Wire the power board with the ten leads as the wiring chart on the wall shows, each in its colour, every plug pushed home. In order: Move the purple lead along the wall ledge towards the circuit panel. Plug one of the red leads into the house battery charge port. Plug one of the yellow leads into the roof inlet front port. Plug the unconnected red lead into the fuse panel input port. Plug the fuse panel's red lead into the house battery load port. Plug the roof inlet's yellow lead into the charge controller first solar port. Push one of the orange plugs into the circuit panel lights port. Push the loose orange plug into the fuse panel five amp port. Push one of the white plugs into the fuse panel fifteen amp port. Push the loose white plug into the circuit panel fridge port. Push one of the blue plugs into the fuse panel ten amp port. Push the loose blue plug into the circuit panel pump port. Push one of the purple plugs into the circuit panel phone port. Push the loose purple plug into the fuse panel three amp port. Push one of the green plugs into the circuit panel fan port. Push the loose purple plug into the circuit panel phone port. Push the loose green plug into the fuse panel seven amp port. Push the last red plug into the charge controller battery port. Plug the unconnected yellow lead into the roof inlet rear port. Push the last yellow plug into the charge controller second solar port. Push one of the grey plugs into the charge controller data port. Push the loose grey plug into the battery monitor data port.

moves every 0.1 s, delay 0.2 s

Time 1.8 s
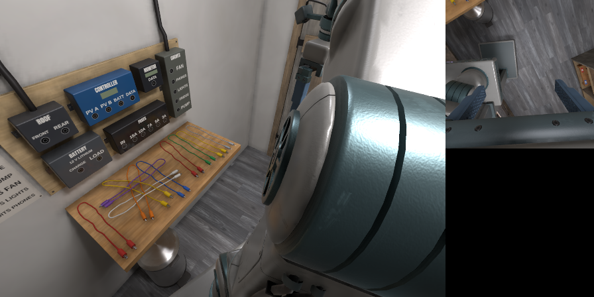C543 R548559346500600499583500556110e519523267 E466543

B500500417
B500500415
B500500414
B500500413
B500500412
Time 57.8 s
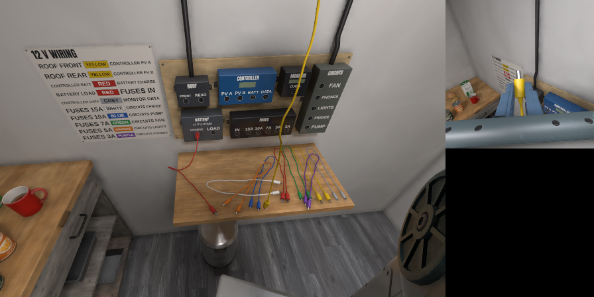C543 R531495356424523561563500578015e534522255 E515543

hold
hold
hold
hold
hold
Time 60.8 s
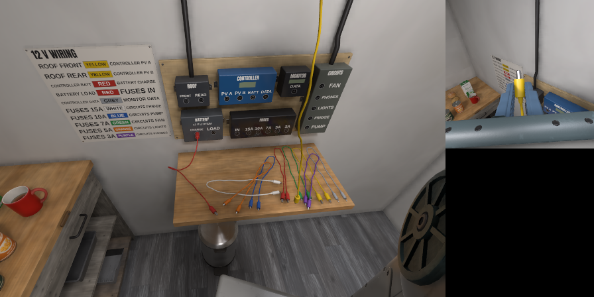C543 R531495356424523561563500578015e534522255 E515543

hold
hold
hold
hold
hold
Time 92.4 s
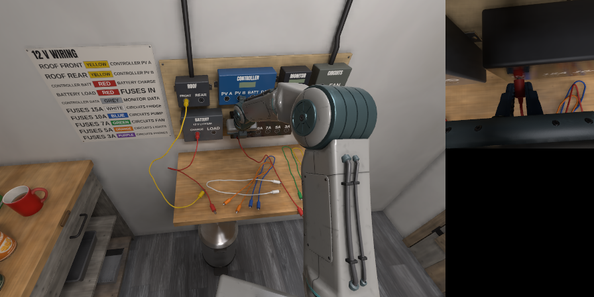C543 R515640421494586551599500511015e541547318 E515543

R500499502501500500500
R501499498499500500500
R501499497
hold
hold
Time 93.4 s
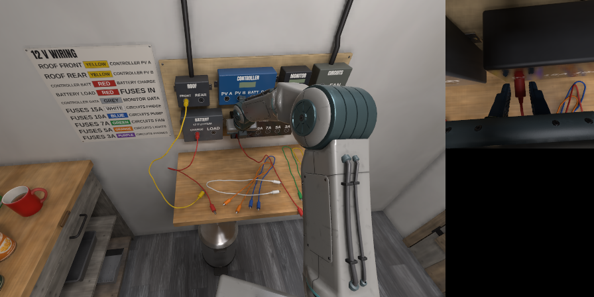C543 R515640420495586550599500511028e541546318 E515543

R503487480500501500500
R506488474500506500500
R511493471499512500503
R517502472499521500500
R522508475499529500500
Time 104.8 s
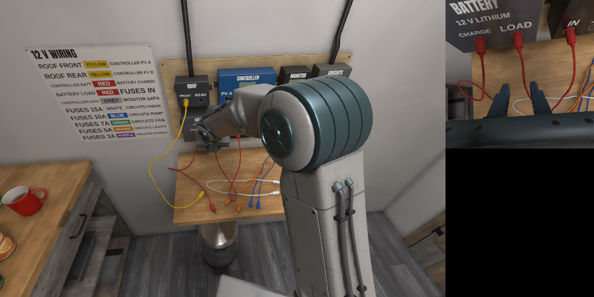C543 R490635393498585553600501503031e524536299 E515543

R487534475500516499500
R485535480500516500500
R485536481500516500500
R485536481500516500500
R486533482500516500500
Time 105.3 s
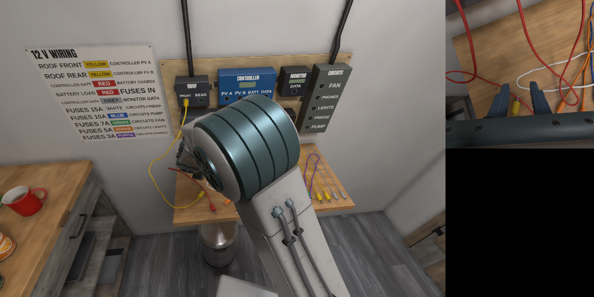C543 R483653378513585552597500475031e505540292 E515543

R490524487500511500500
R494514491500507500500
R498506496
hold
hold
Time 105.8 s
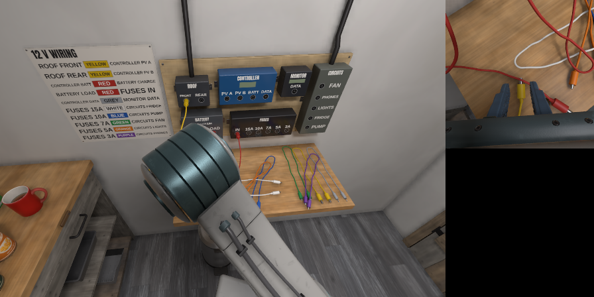C543 R477666371524585548589500455031e489549292 E515543

hold
hold
R500507499499501500497
R500514499499503500500e495508507
R500520499499504500500e491512508
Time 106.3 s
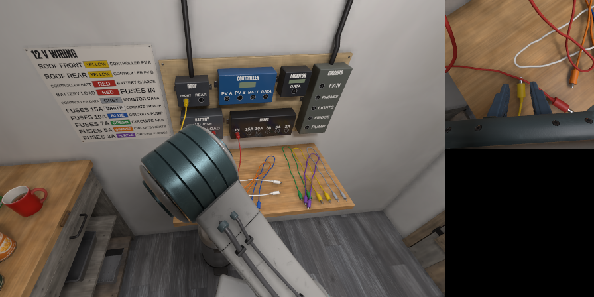C543 R477666371524585548589500455031e489549292 E515543

R499522499500503501500e489514507
R499519499e490513504
R500514499500500500500e492510502
R501508499
R500504500500500500472
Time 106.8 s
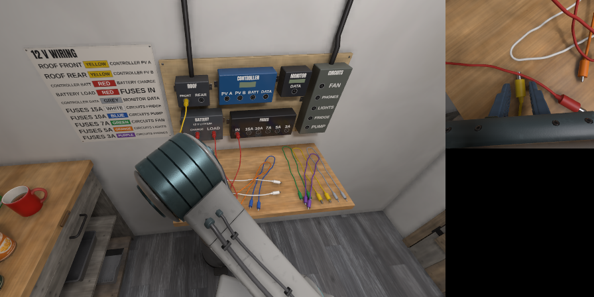C543 R477676370525585546587500451028e484555295 E515543

hold
hold
hold
R500499500
R501495500
R501489501
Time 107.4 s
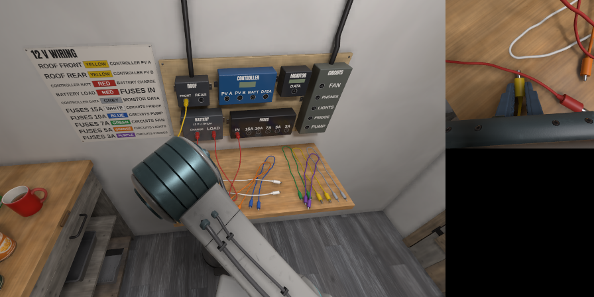C543 R477678370526585546587500451015e483557295 E515543

R504478503500497500500
R506468507500493500500
R511459511500489500500
R515453516500486500500
R518452518500485500500
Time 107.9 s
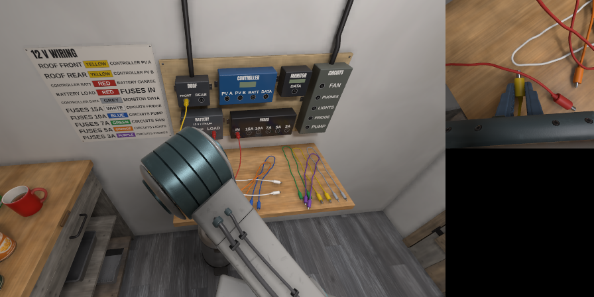C543 R478669372523585547590500455015e489551294 E515543

R518453518500485500500
R518452518500485500500
R518449520501486500500
R519448521501487500500
R519449520500488500500
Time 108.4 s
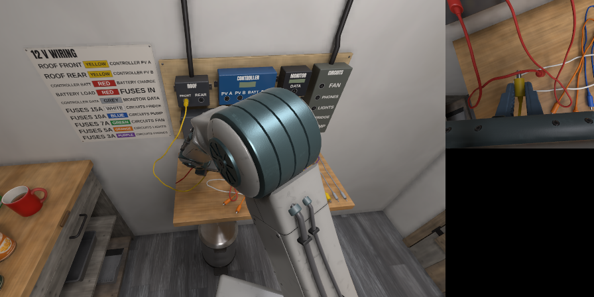C543 R487644381510585551598500481015e512536292 E515543

R518451519500489500500
R517452519500490500500
R517452519500492500500
R518451520500493500500
R517457521501495500500
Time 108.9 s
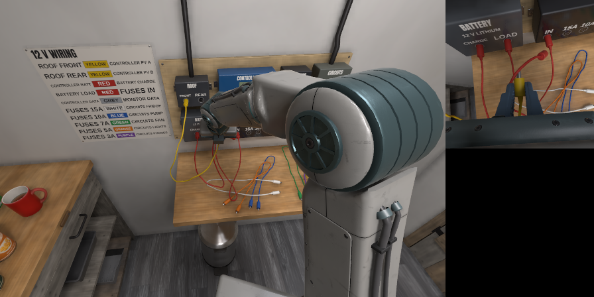C543 R497617391499585553600500502015e531529288 E515543

R513466521501496500500
R508480523
R503492525
R501500524
R499503519
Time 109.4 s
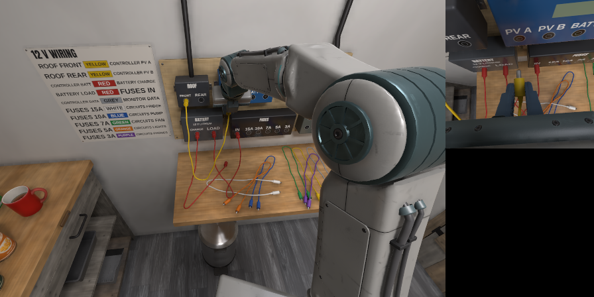C543 R504597403494585553599500511015e536530291 E515543

R499502512
R499501507
hold
hold
hold
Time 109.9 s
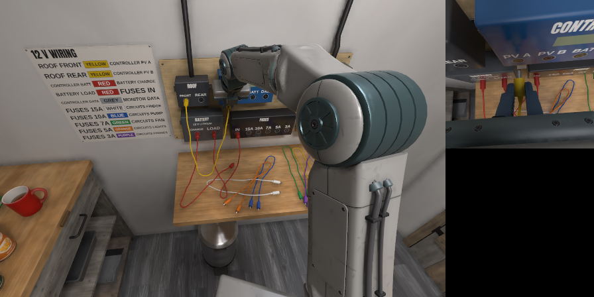C543 R504598411494585553599500511015e535533298 E515543

hold
hold
R500498503
R500498506
R500499507
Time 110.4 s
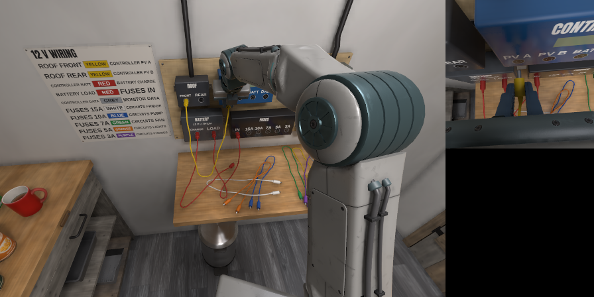C543 R504598411494585553599500511015e535533298 E515543

R500499506
R500499506
R500500506
R499501508
R499500510
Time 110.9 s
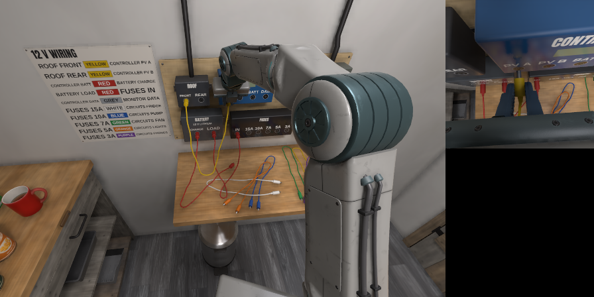C543 R504597415494585553599500511015e535535301 E515543

R499500511502500500500
R499500511
R499500510
R499500511
R499500507503500500500
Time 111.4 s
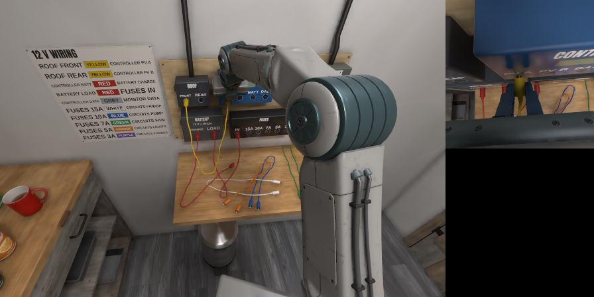C543 R503597418494585553599500511015e534537305 E515543

hold
hold
R500500502501499501500
R500499498499499501500
R500499497499500500500
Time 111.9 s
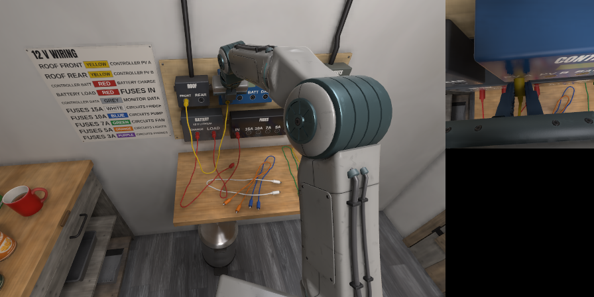C543 R503597419495585553599499511015e534538306 E515543

hold
hold
R500500499500500500513
R500500500
R501497498
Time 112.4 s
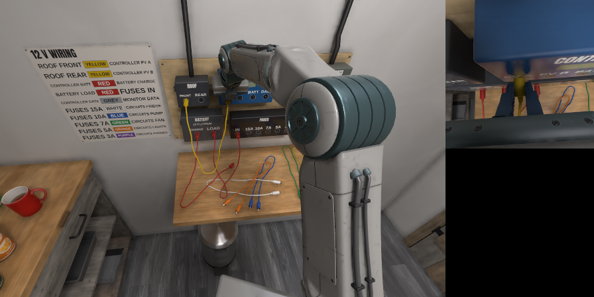C543 R503597418494585553599500511015e534537304 E515543

R501495494
R502490485
R502487476500499500500
R503492467500494500500
R504501460500488500500
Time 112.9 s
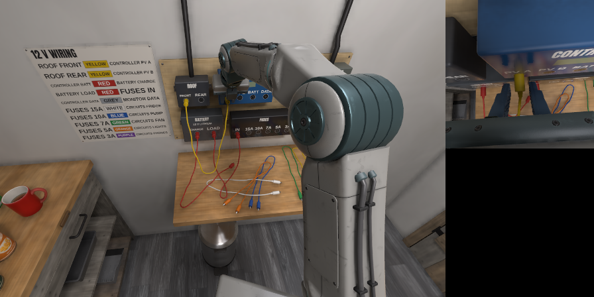C543 R504595415494585553599500511028e535535301 E515543

R504514457500481500500
R502524456499474500500
R501532460499470500500
R500535466500468500500
R499536473500466500500
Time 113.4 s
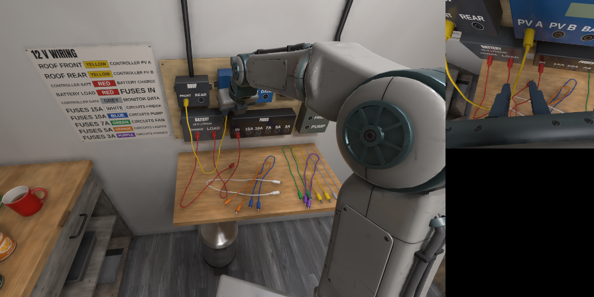C543 R505599395480585549593500538028e542527285 E515543

R499537478500465500500
R499539480500463500500
R498540481500462500500
R498539483500463500500
R498538484500465500500
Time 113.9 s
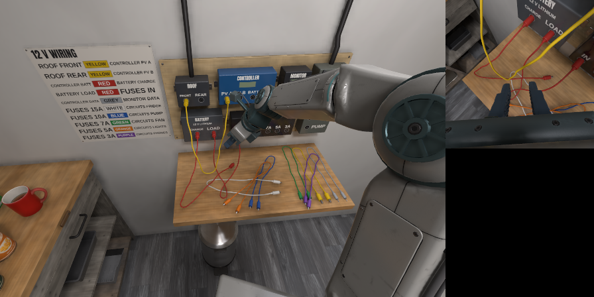C543 R505618380455585528552500585028e553529288 E515543

R499537484500465500500
R499537484500465500500
R499537484500466500500
R499537483500466500500
R500537484500468500500
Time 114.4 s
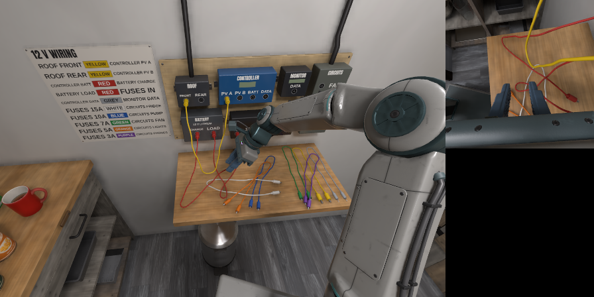C543 R504639371447585494488500599028e564541307 E515543

R500537486500472500500
R500535490500480499500
R500532494500488499500
R501524497500494500500
R501516499
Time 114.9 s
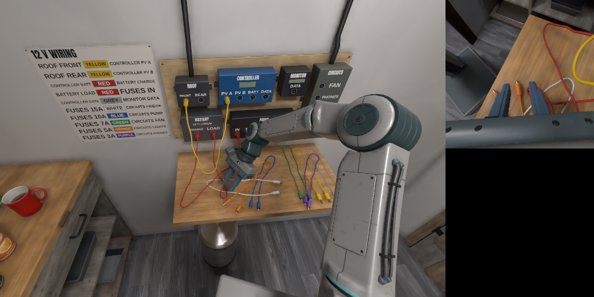C543 R504658363458585467439500579028e566556323 E515543

R500507500
hold
R500500500
hold
R501501499500500500493
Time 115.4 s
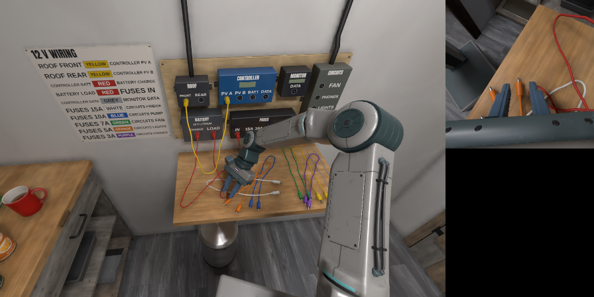C543 R504666363460585465435500576028e566561327 E515543

R500506499
R501512498500499500500
R501519497500498500500
R501522497500498499500
R501520498
R501515499
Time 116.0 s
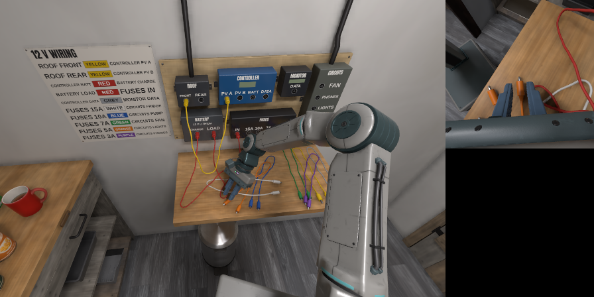C543 R504671362460584464434500575021e566564329 E515543

R500509500
R500504500
hold
R500500500501500500479
R500500500
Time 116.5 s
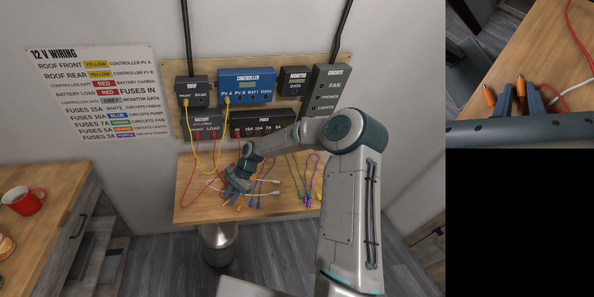C543 R504678361461585464433501574021e566568332 E515543

hold
hold
R500499500
R500497500
R500494500
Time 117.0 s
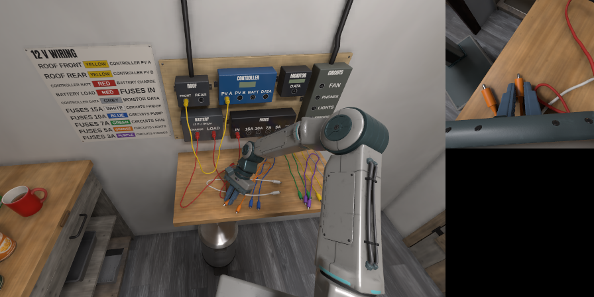C543 R504678361461585465433500574012e566567332 E515543

R500490500
R500487500
R500488500
R500492500
R500496500
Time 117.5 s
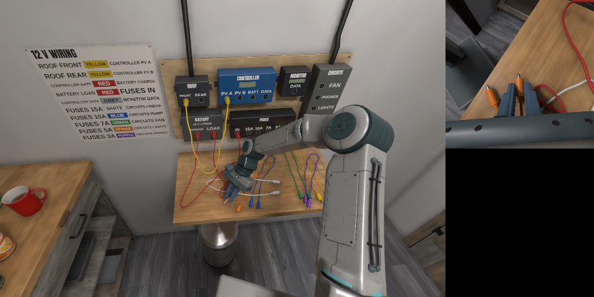C543 R504673361461585465433500574012e566565330 E515543

hold
hold
hold
R501493500499501501500
R502483500498503502500
R503468500498506503500
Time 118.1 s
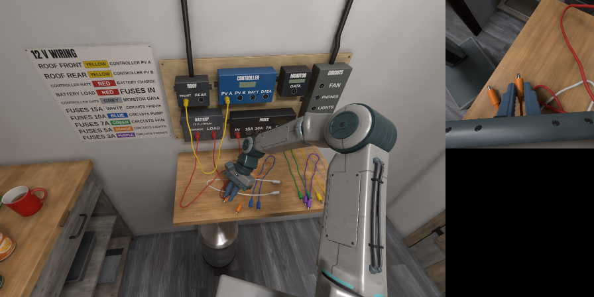C543 R504672361461585465433500574012e566564329 E515543

R502456500498508503500
R503448500497509504500
R504445500496510505500e505473472
R505444500496511505500e504473470
R504443500497511505500
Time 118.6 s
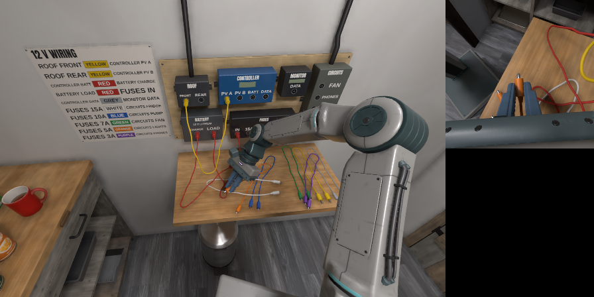C543 R505654362453582467442500581012e570554320 E515543

R504444500497511506500
R506444501496512508500
R507441502496514509500
R508437502497516510500
R508434502497516511500
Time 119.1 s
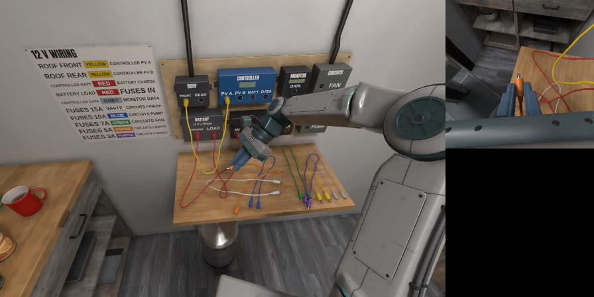C543 R508624362439574474461500592012e572541304 E515543

R508434502497516511500
R509435503498517511500
R508435502499517511500
R508435502500516511500
R508436502500516511500
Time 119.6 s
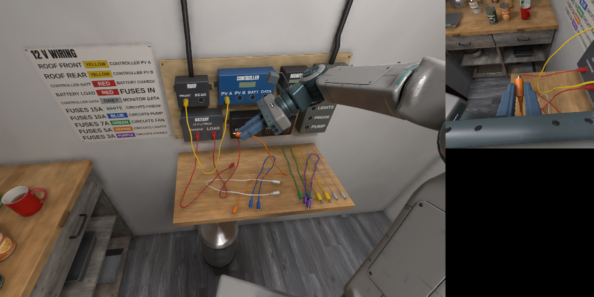C543 R512590363421561492490500600012e569530283 E515543

R509439502501515511500
R509442502502514510500
R509445503502514509500
R508447503502514509500
R508448503502513508500
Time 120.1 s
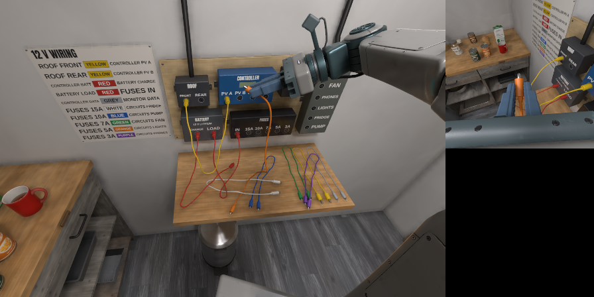C543 R517557364412545517519499598012e555523267 E515543

R508450503502512507500
R507455502503511507500
R506460501503510506500
R504466500502508504500
R503470501501506502500
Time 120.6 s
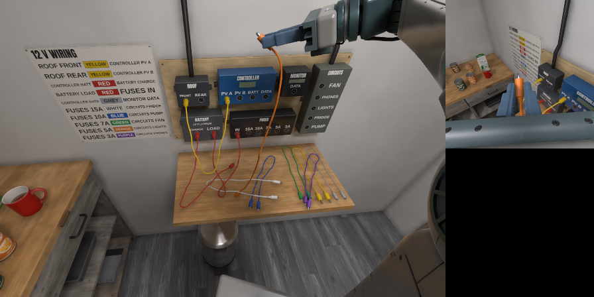C543 R520530365414532539542500591012e541522260 E515543

R503471501501506502500
R503470500501506503500
R503469499502506503500
R503470499502507502500
R503471500502506502500
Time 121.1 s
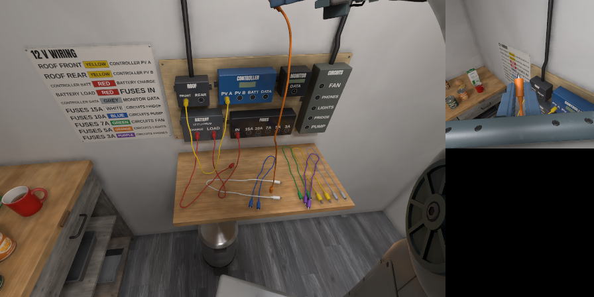C543 R522513365418527551553501585012e537522258 E515543

R502474500501505502500
R503481500501504502500e496500501
R502487500501503501500
hold
R499498500
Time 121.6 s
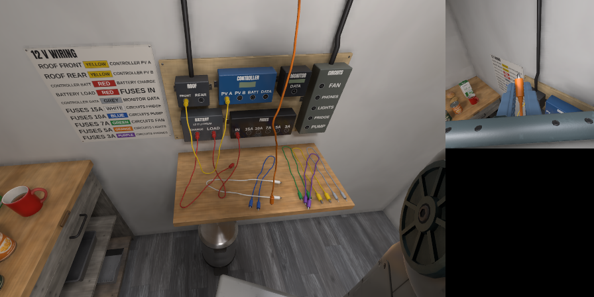C543 R524499365423523560561500579012e535522258 E515543

hold
hold
hold
hold
hold
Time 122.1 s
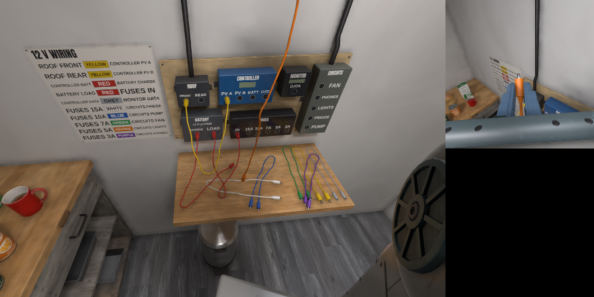C543 R524498365424522561562500578012e535522258 E515543

hold
hold
hold
hold
hold
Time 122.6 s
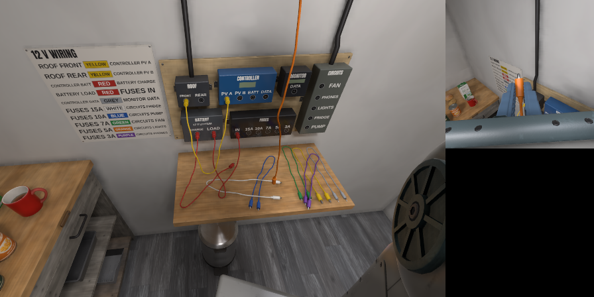C543 R524498365424522561562500578012e535522258 E515543

hold
hold
hold
hold
hold
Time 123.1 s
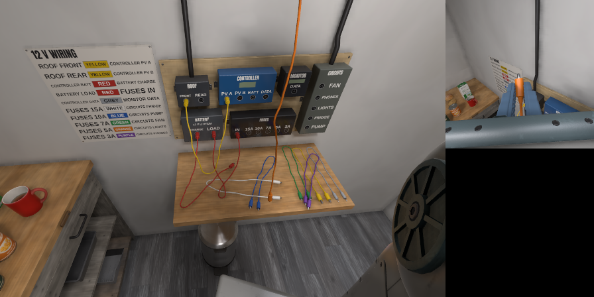C543 R524498365424522561562500578012e535522258 E515543

hold
hold
hold
hold
hold
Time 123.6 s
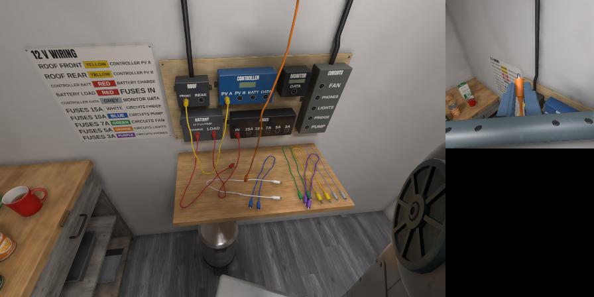C543 R524498365424522561562500578012e535522258 E515543

hold
hold
hold
hold
hold
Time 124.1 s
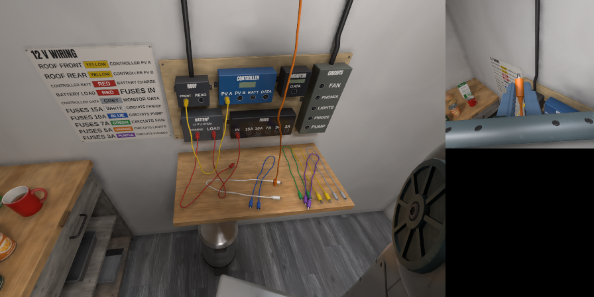C543 R524498365424522561562500578012e535522258 E515543

hold
hold
hold
hold
hold
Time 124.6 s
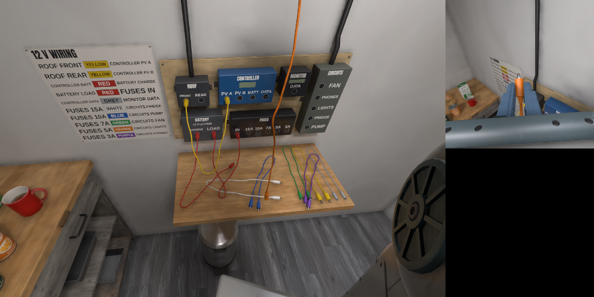C543 R524498365424522561562500578012e535522258 E515543

hold
hold
hold
hold
hold
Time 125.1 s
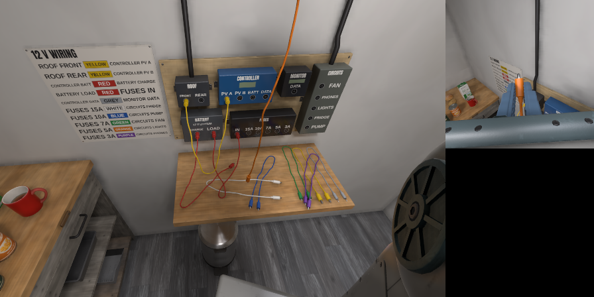C543 R524498365424522561562500578012e535522258 E515543

hold
hold
hold
hold
hold
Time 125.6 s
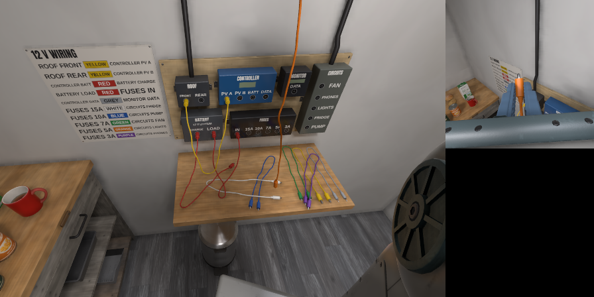C543 R524498365424522561562500578012e535522258 E515543

hold
hold
hold
R500504501500501500500
R499508503499502499500
